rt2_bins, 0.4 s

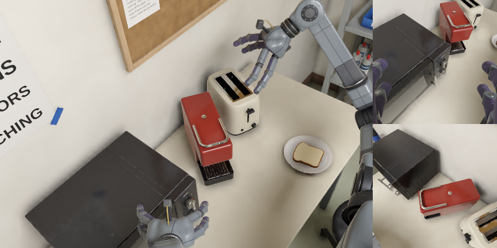R 530 -528 508, 62 41 -67, 48 -87 -9, 151, tips 22 -113 158, 22 115 159, -22 115 159, -22 -115 159. L 540 4 416, 37 -64 -67, -89 -46 -5, 151, tips 22 88 176, 22 -88 176, -22 -88 176, -22 88 176. Camera 243 354 1301, 34 -56 -75, -90 -42 -9

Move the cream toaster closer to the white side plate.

0 132 113 109 125 135 101 0 128 130 130 128 123 131 128 123 131 128 133 131 128 128 128 128 128 128 0 128 128 128 128 128 128 128 128 128 128 128 128
